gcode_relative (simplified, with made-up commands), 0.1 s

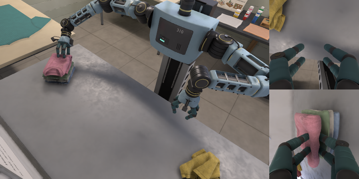R 473 -553 89, 67 49 -56, -45 -33 -83, 13, tips 19 -16 130, 19 13 130, -19 13 130, -19 -15 131. L 372 258 166, 0 0 -100, 17 -99 0, 44, tips 18 30 131, 19 -30 131, -19 -30 131, -19 31 131. Base. Camera 888 328 787, -56 -38 -74, -64 77 9

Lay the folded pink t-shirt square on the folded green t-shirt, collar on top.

T1 G91 G1 X-4.1 Y-3.2 Z0.1 A-0.1 B0.2 C0.0 S11.8
T1 M100 (thumb) 0.0 -0.9 1.1
T2 G91 G1 X0.0 Y0.0 Z0.0 A0.0 B0.0 C0.0 S43.6
